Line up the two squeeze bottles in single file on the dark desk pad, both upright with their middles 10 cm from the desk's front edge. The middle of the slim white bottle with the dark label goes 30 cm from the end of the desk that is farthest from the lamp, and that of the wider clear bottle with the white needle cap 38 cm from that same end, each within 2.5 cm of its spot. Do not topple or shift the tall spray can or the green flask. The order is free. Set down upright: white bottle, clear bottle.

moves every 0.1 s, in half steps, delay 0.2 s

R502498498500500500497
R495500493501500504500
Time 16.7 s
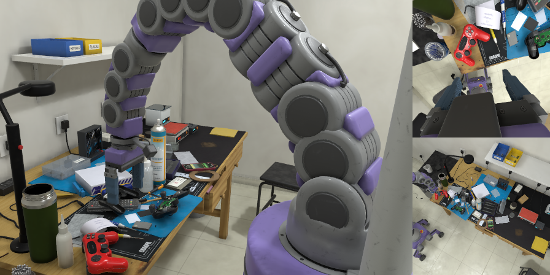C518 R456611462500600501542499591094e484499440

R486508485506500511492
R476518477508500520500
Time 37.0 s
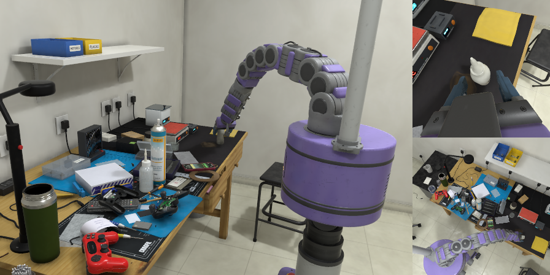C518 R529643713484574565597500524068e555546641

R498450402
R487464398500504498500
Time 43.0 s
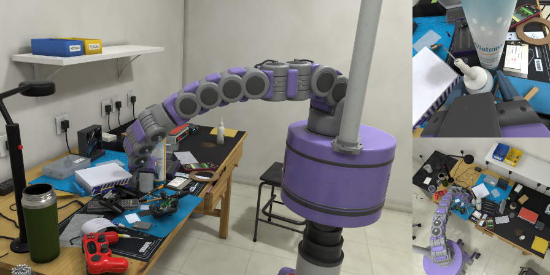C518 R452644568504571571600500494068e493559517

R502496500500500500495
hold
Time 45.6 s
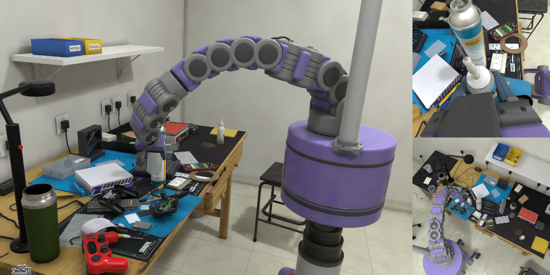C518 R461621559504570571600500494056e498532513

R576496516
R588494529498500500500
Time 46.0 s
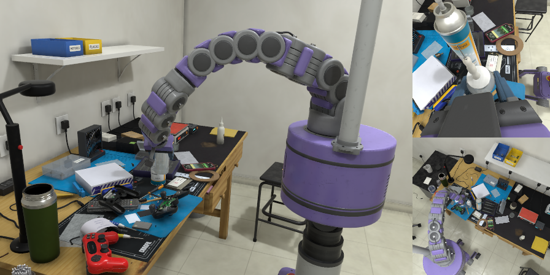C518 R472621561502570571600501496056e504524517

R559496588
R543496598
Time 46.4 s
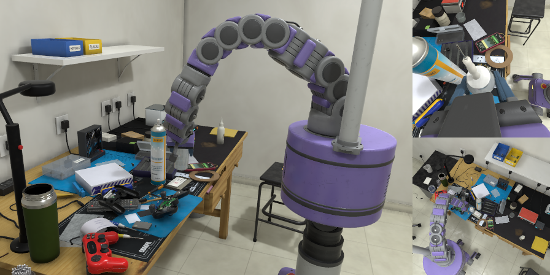C518 R486621574502570571600500497056e507521527

R533498604500498500500
R532500602
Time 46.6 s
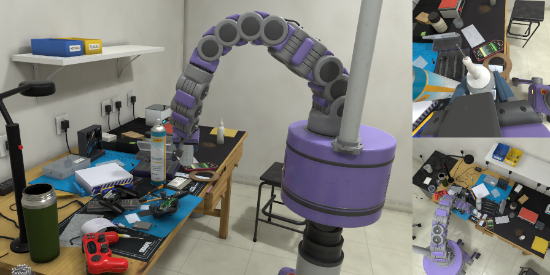C518 R490621588502571570600501497056e509519541

R530500601
R530500601
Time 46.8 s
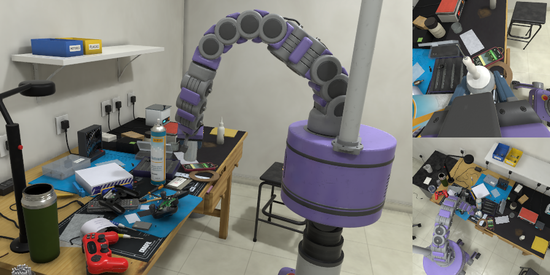C518 R493621597502571571600500498056e510519546

R531500604
R532500602500498500500
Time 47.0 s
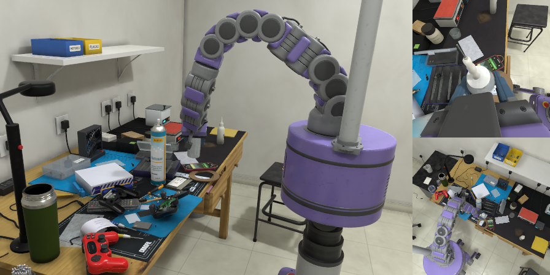C518 R497621611502571570600500498056e512519560

R530502601
R530504601
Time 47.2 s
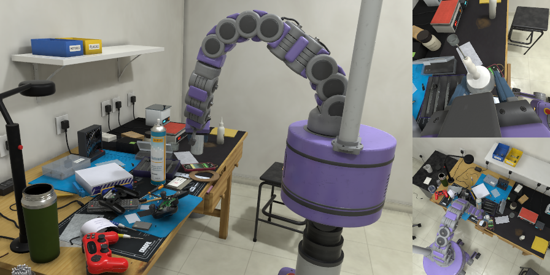C518 R500622623502571571600500498056e515520569

R530504601502498502500
R530502601
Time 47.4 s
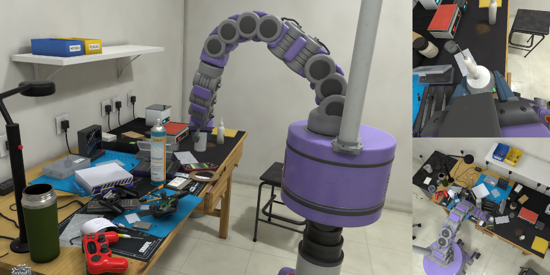C518 R504622634501571570600500498056e517521579

R529500603500498500500
R528500603
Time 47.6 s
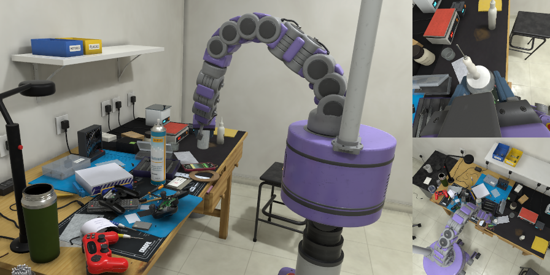C518 R506623642501571571600500499056e519522584

R528502603
R528502601502498502500
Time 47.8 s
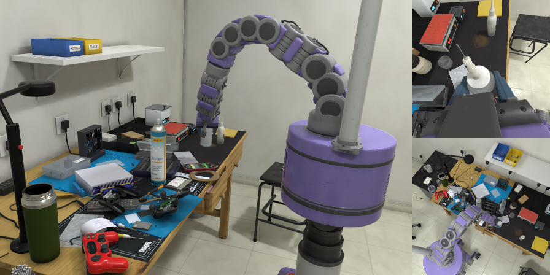C518 R510624656501571570600499499056e525523598

R526500600
R526504599
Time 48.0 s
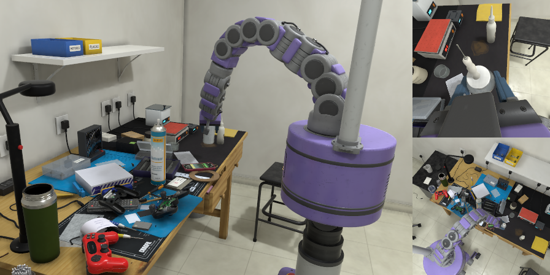C518 R513625665501571570600499499056e527524603

R525514592
R523520586502496502500
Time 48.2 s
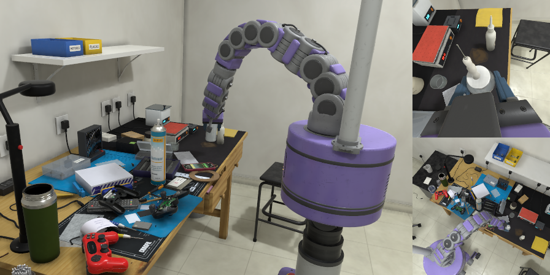C518 R515625676500571571600500500056e531526611

R518536564
R514550547
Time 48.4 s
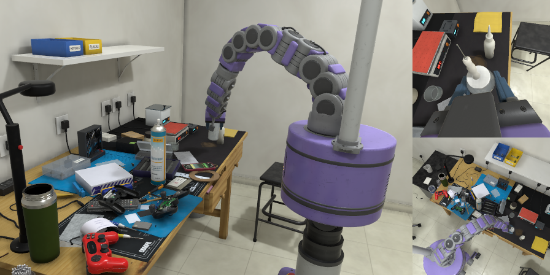C518 R519628689500571570600500500056e537532622

R507552530
R505548515
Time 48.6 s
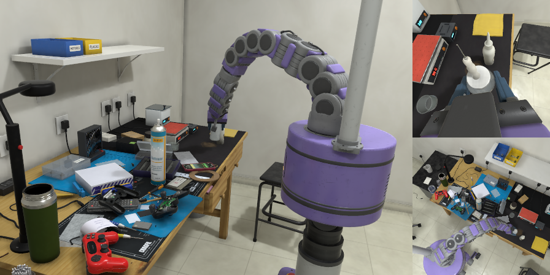C518 R521632695499571570600500501056e538535624

R501536504
R500526498500500500500
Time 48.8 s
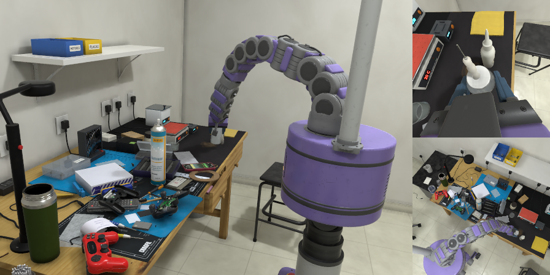C518 R522638699499571570600500501056e539542627

hold
R499502494
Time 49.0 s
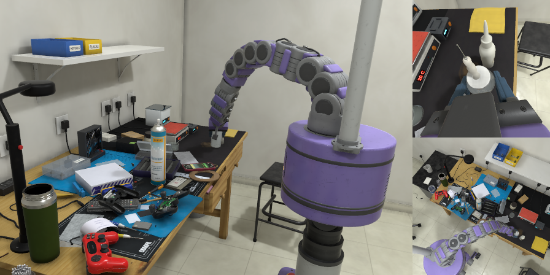C518 R522643700499571571600500501056e539547628

hold
hold
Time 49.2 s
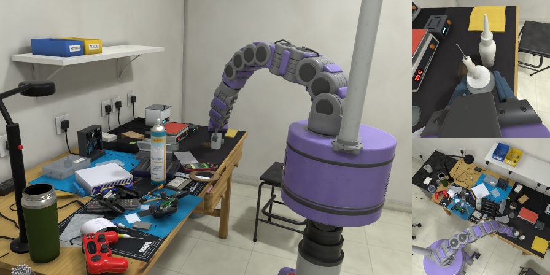C518 R522644700499570571600500501056e538548628

R501502496498500502528
hold
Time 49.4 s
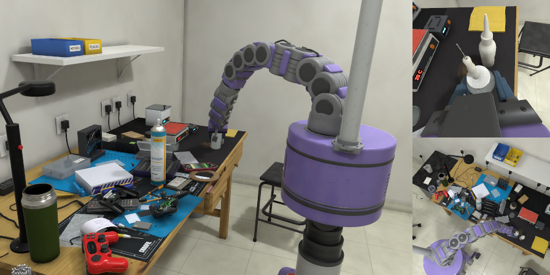C518 R522644700500570571600499501056e538548628

hold
hold
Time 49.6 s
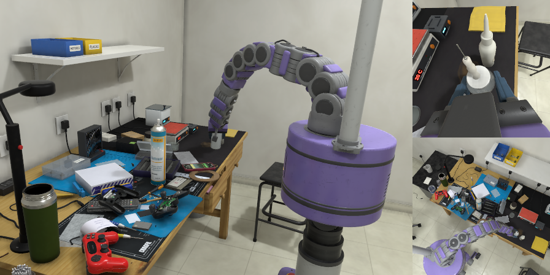C518 R522644700499570571600500501060e538548628

hold
hold
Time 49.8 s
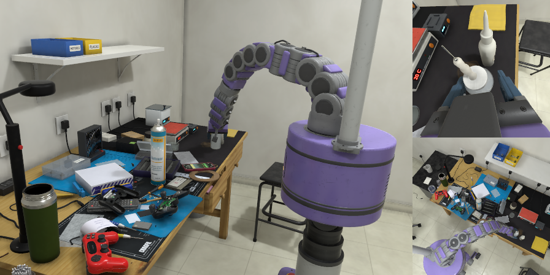C518 R522645700499571571600500501082e539548628

R500490488
R501478474
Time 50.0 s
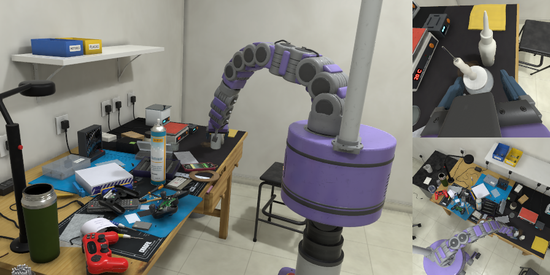C518 R522645700499571570600500501084e539548628

R504462456
R506446438500500500503
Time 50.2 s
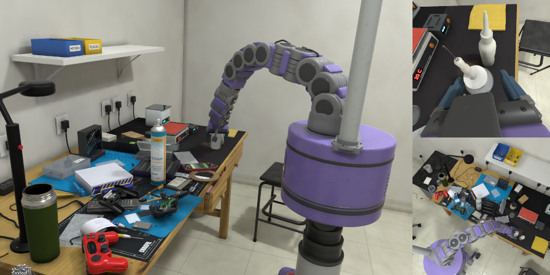C518 R522644699499571571600500501084e538546627

R507432428500500500506
R512430425
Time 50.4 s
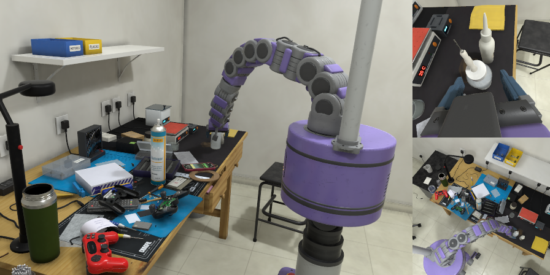C518 R522639693498571571600501502086e538539623

R518430428500502498503e489428441
R520434435
